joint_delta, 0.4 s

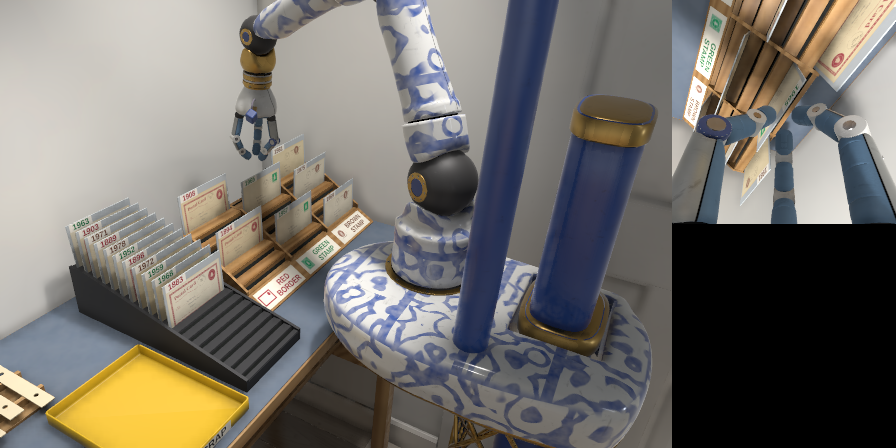R joints 29 23 19 99 -8 55 -8, 524 -115 252, 8 -1 -100, 100 0 8, 18, tips 0 -17 147, 15 9 146, -14 8 146. Torso joints 580. Base. Camera -192 815 704, 42 -77 -47, -87 -49 3

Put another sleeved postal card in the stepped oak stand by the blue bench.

R398454520593499463633501t500500500i500500500m500500500 B500500500
